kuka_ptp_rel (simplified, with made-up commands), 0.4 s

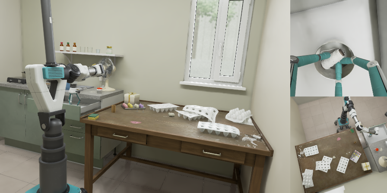R joints -35 95 22 72 -80 72 110, 444 -660 1, 0 0 -100, 60 80 0, 18, tips 0 -29 200, 5 8 199, -7 4 197. Torso joints 260. Base. Camera -987 913 509, 39 -91 -17, -91 -40 7

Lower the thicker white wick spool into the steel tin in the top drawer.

PTP_REL {A1 0.99, A2 -0.74, A3 0.26, A4 -0.42, A5 -0.84, A6 1.08, A7 -0.64}
GRIP(30.7)
SET_thumb({thumb_x 0.0, thumb_y -0.4, thumb_z 1.4})
SET_index({index_x 20.4, index_y 11.1, index_z 3.4})
SET_middle({middle_x -13.0, middle_y 7.9, middle_z 2.2})
